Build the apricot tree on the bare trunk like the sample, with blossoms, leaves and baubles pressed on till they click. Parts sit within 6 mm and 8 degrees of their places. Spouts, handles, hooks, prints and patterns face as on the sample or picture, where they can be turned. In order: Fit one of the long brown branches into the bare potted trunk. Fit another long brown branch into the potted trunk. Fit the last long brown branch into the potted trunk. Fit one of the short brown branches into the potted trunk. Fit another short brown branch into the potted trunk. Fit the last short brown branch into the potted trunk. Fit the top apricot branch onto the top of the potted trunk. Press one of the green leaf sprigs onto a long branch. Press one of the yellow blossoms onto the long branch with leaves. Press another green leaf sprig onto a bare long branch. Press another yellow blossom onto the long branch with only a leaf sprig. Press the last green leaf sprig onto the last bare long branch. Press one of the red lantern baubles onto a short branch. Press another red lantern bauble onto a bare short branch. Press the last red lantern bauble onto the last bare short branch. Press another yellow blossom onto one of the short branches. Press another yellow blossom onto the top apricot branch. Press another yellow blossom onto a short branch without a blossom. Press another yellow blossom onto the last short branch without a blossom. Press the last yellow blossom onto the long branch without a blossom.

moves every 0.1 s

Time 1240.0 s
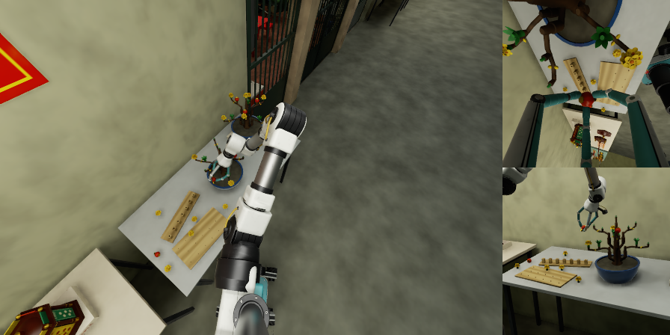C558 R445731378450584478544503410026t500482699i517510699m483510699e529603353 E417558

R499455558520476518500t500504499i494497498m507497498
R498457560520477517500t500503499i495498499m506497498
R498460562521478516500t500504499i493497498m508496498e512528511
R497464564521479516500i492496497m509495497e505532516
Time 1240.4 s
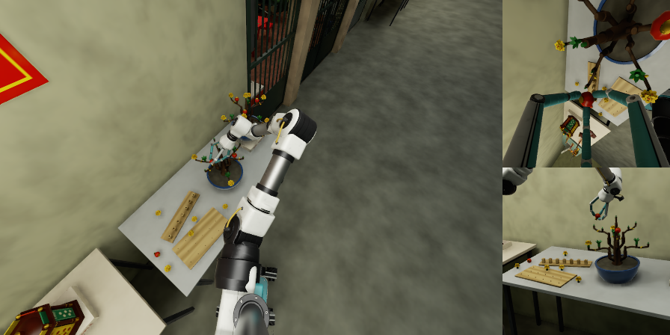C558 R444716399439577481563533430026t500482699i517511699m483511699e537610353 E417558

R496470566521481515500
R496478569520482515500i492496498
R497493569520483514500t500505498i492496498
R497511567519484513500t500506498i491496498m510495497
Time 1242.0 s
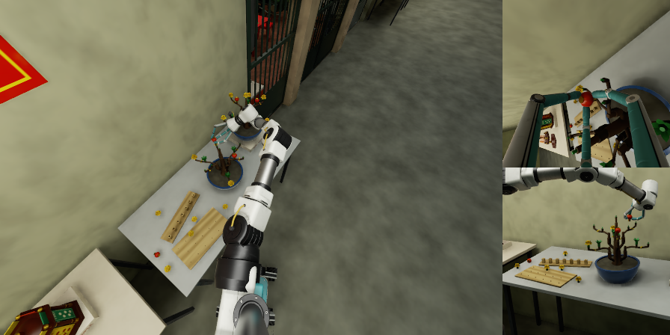C559 R441724442423563487564575483026t500482699i517510699m483510699e526644369 E417558

R506507491502500500500t500505498i492496497m509496497
R506511489503500500500t500504499i493497498m507497498
R506511491t500503499i495498498m506497498
R504510494t500504499i493496498m508496498
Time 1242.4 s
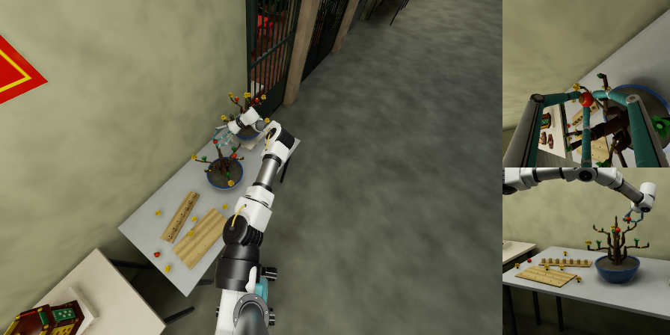C559 R443728440423563488564575485026t500482699i517510699m483511699e529644368 E417558

R502508497501500499500t500505498i492496497m509495497
R500508497t500506498i490495497m511495497
R499507498
Rt500509498i487493496m514493495
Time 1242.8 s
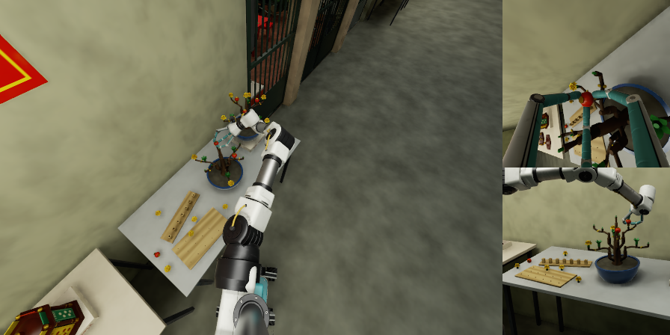C559 R444731440424564489565575486026t500482699i517510699m483511699e529644368 E417558

R500501498t500510497i485492495m515491494
Rm515491495
Rt500508498i487493496m513492496
Ri487494496
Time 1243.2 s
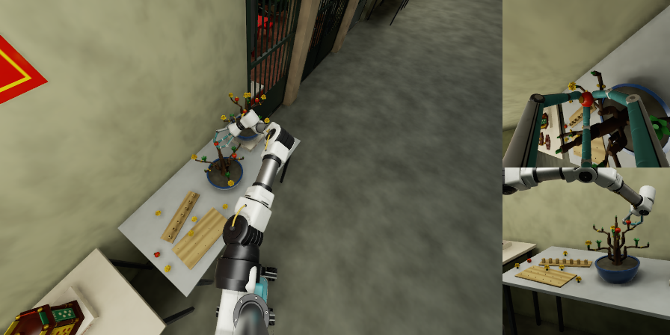C559 R444732440424564489565575486025t500483699i517510699m483511699e529645369 E417558

Ri488494496m512493496
R500499498t500507498i489495496m511494496
R500501498t500506498i490495497m510494496
R500502498m510494497
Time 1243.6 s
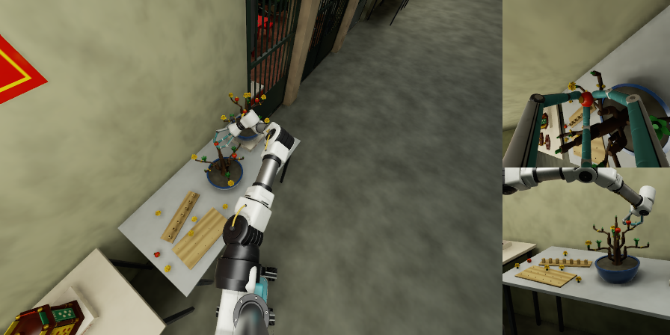C559 R444732440424564489565575486025t500482699i517510699m483510699e528645369 E417558

hold
Rt500507498i489495496m512493496
Rt500509498i487494496m514493495
hold
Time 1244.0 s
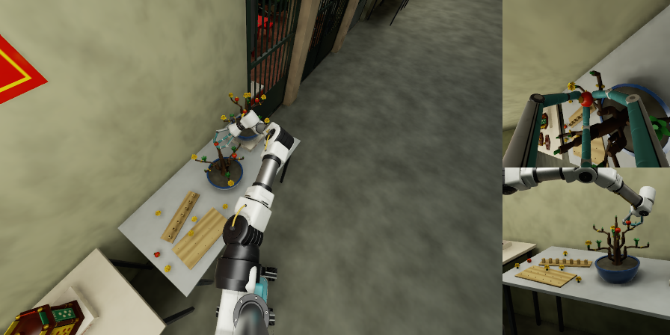C559 R444732440424564489565575486025t500482699i516510698m483510699e528645369 E417558

hold
hold
R499503498t500511496i485493495m516492494
R498507498t500521492i474486489m527485488
R498511499t500528489i465481484m535480483
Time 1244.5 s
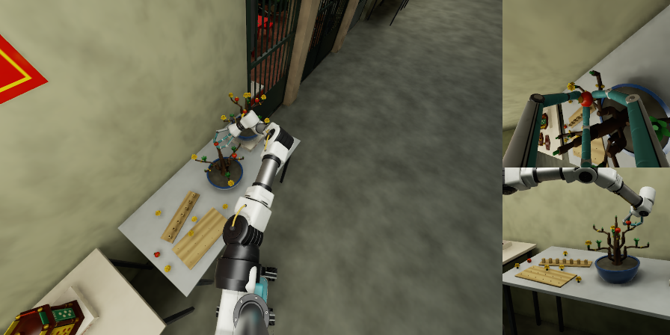C559 R443733440424564489564575486024t500482699i516509698m484509698e528645369 E417558

R498513499t500529489i465482484m535481483
R498511498i466484484
R498510497i467486485m535484484
Rt500532487i467484484m535483484
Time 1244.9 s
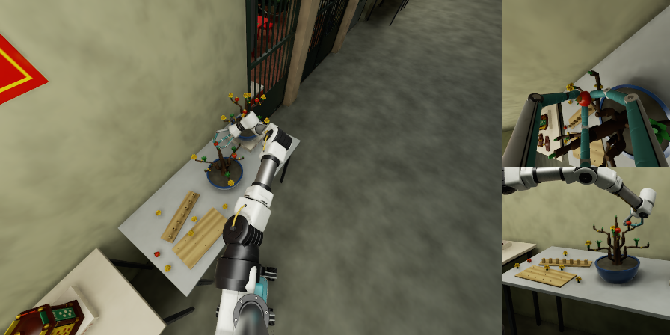C558 R443734442423563490564576486023t500479699i515506697m484506697e526647371 E417558

hold
hold
hold
R499504496
R500500496
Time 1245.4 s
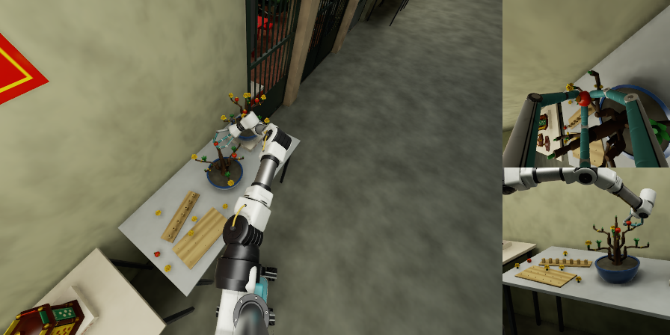C558 R443734442423563489564576486024t500478699i515505697m483505697e526647371 E417558

R501496496
R501493496
R501493496
Rt500530489i466482483m535480483
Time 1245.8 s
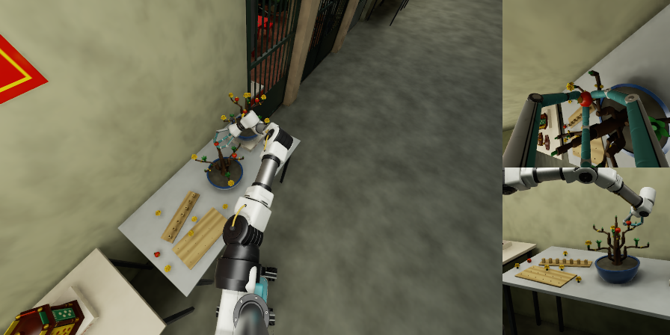C559 R444733440424564489565575486023t500482698i515508697m484509698e528646369 E417558

Rt500523492i471483487m530481486
Rt500523493i471483487
Ri470483487
Ri470484486
